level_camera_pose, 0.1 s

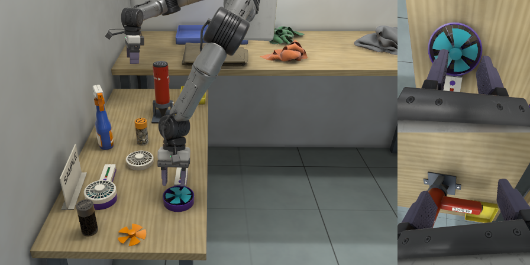R -294 587 1623, -7 99 -10, -28 8 96, 94. L -84 752 963, -3 94 -35, -100 0 8, 46. Base. Camera 830, 0 51 86, 100 1 0
R427647656493599490472508596094 L479688491497594465400500508046 B500500500

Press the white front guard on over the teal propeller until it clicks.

L472685501493594467402500520046
